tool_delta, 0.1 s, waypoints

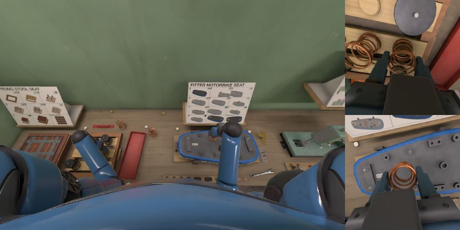R 256 705 312, 0 94 34, 100 0 0, 55. L -472 836 247, 0 100 0, 100 0 0, 54. Base. Head 0 58. Camera 947, 0 85 53, 100 0 0

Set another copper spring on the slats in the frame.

R500500499500501500490 L500500501499500500510 B500500500 E501499
